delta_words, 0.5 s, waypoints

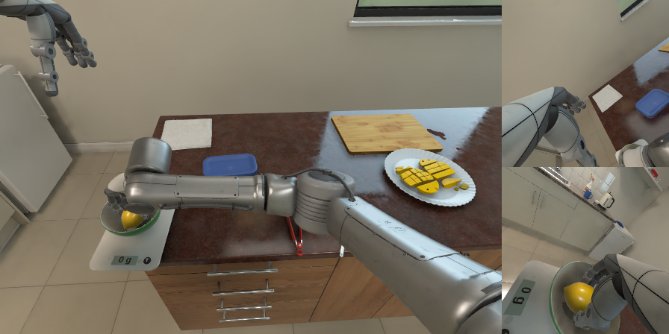R -305 542 406, 0 100 0, -93 0 37, 48, tips 13 17 134, 25 80 135, 6 83 135, -11 78 131. L -320 191 452, 0 100 0, 6 0 -100, 104, tips 9 10 133, 25 -112 135, 6 -113 135, -11 -113 131. Camera 614, 0 68 73, 100 0 0

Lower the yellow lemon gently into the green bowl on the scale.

R right 1 down 11 tipaway 0 close 15t497516497i499492499m500495499r500497500 L right 0 tipaway 0
